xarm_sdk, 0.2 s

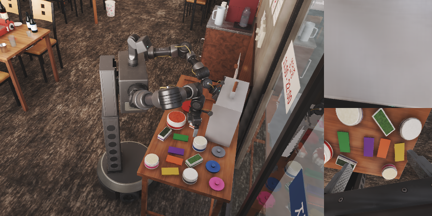R 384 -396 300, 0 0 -100, 0 -100 0, 110. L 717 -122 255, 75 -43 -49, -50 -86 -1, 26. Base. Camera -28 -1447 1411, 15 74 -66, 99 -14 7
right.set_servo_cartesian([383.7, -396.4, 300.3, -180.0, 0.0, 0.0])
right.set_gripper_position(850)
left.set_servo_cartesian([716.5, -122.1, 254.7, -179.2, -60.3, -30.8])
left.set_gripper_position(199)
base.move(0.0, 0.0, 0.0)

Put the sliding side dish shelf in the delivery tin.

right.set_servo_cartesian([383.7, -396.2, 300.5, -180.0, 0.0, 0.0])
left.set_servo_cartesian([717.3, -122.6, 254.5, -179.3, -60.3, -30.9])
left.set_gripper_position(293)
